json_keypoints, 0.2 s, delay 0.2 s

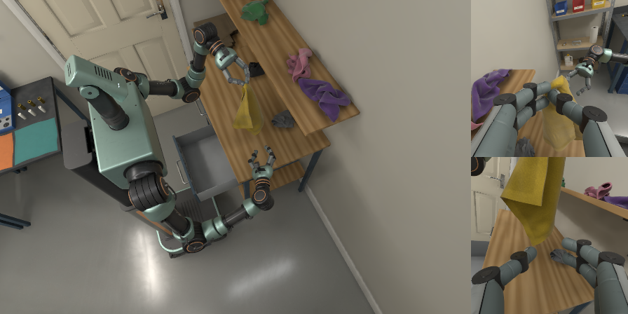R 515 -116 1086, 36 92 -18, 89 -28 37, 34, tips 0 -26 145, 12 25 146, -12 25 146. L 519 78 1329, 34 -83 -44, -93 -24 -26, 0, tips 0 6 145, 12 -6 146, -12 -7 146. Base. Camera 277 -608 2148, 10 43 -90, 93 -35 -6
{"right": {"points": [471.0, -226.3, 1106.9, 490.9, -109.0, 1076.0, 538.3, -124.0, 1095.8], "thumb": [0.0, -25.9, 145.4], "index": [11.5, 24.5, 146.5], "middle": [-11.5, 25.0, 146.2]}, "left": {"points": [478.6, 178.1, 1382.3, 509.7, 75.9, 1326.8, 528.4, 80.7, 1332.0], "thumb": [0.0, 6.0, 145.3], "index": [11.5, -6.3, 146.3], "middle": [-11.5, -7.4, 146.5]}, "base": [0.0, 0.0, 0.000]}

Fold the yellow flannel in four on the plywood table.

{"right": {"points": [471.0, -226.4, 1106.9, 490.9, -109.1, 1076.0, 538.3, -124.1, 1095.8], "thumb": [0.0, -26.0, 145.4], "index": [11.5, 24.6, 146.4], "middle": [-11.5, 25.1, 146.1]}, "left": {"points": [478.7, 178.0, 1382.3, 509.7, 75.7, 1326.8, 528.4, 80.5, 1332.1], "thumb": [0.0, -16.3, 132.0], "index": [11.5, 10.4, 137.5], "middle": [-11.5, 9.5, 137.5]}, "base": [0.0, -0.2, 0.000]}
